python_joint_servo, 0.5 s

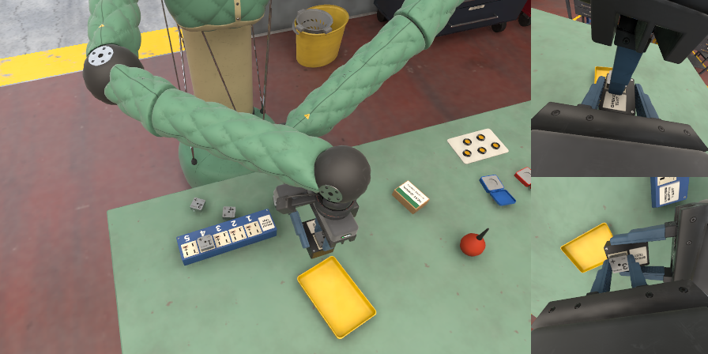R joints 85 6 -79 57 -101 95 -48, 977 90 130, 1 0 -100, -99 -13 -1, 28. L joints 101 27 -121 99 18 -68 -67, 969 82 114, 93 12 -35, 13 -99 1, 50. Torso joints 659. Camera 1298 -98 830, -56 12 -82, 20 98 0
right.servo_j([1.479, 0.111, -1.378, 0.993, -1.762, 1.660, -0.835])
right.gripper.move(0.028)
left.servo_j([1.760, 0.463, -2.118, 1.726, 0.319, -1.192, -1.168])
left.gripper.move(0.050)
torso.move(0.659)

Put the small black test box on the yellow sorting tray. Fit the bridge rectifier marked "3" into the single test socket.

right.servo_j([1.482, 0.113, -1.379, 0.996, -1.757, 1.667, -0.834])
right.gripper.move(0.000)
left.servo_j([1.753, 0.461, -2.118, 1.724, 0.300, -1.200, -1.163])
left.gripper.move(0.040)
